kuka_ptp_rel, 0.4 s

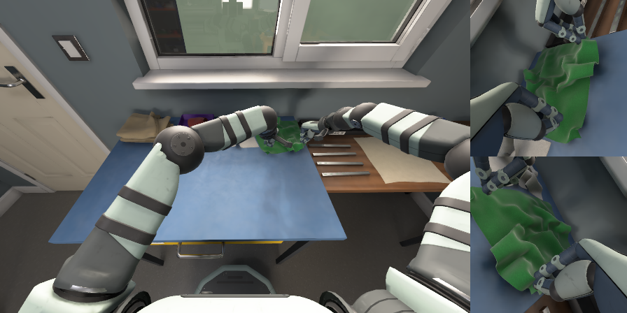R joints 124 41 37 77 26 -20 -66, 633 -296 862, 2 1 -100, 91 42 2, 0, tips 12 32 104, 19 39 104, 4 38 105, -11 38 102. L joints 111 -17 63 51 48 -6 -38, 605 -149 862, 4 -1 -100, -90 43 -4, 0, tips 11 -40 103, 19 -42 105, 3 -41 105, -10 -42 102. Torso joints 598. Base. Head 0 49. Camera 133 -2 1328, 66 0 -75, 0 -100 0

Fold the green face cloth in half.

L: PTP_REL {A1 -0.04, A2 0.00, A3 0.01, A4 0.15, A5 -0.02, A6 0.14, A7 0.10}
L: GRIP(16.2)
L: SET_thumb({thumb_x -1.6, thumb_y 17.6, thumb_z 0.4})
L: SET_index({index_x 1.2, index_y -14.9, index_z 2.8})
L: SET_middle({middle_x -0.8, middle_y -15.5, middle_z 1.4})
L: SET_ring({ring_x -1.0, ring_y -15.6, ring_z 0.8})
